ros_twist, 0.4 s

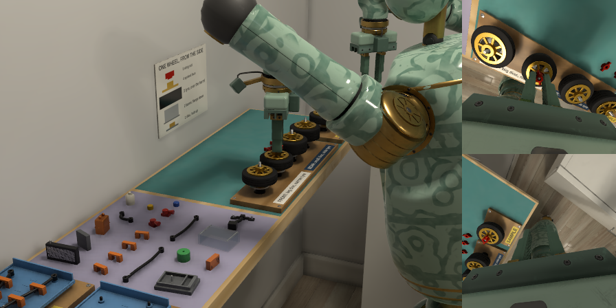R 402 -349 131, 0 0 -100, -56 -83 0, 29. L 409 100 83, -1 0 -100, 45 -89 0, 13. Camera -271 1196 558, 55 -75 -36, -81 -59 -1

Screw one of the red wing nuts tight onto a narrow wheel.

right_twist: {linear: {x: 0.000, y: -0.001, z: 0.000}, angular: {x: 0.00, y: 0.00, z: 0.00}}
right_gripper: {position: 0.029}
left_twist: {linear: {x: 0.001, y: -0.001, z: 0.000}, angular: {x: -0.01, y: 0.00, z: -0.69}}
left_gripper: {position: 0.008}
